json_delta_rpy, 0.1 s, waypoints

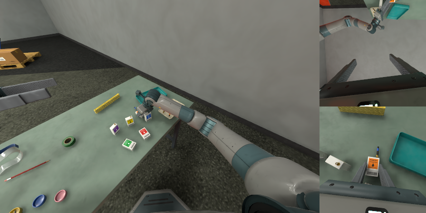R 662 96 20, 35 37 -86, 73 -69 0, 44. L 420 307 427, 52 -85 -7, 81 52 -26, 128. Camera 135 -3 612, 70 -5 -71, -7 -100 0

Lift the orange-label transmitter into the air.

{"right": {"position": {"x": 0.0, "y": 0.0, "z": 2.0}, "rotation": {"roll": 0.3, "pitch": -0.7, "yaw": 0.2}, "grip": 0.27}, "left": {"position": {"x": 2.0, "y": -0.2, "z": 0.0}, "rotation": {"roll": 0.7, "pitch": -0.8, "yaw": -0.3}}}
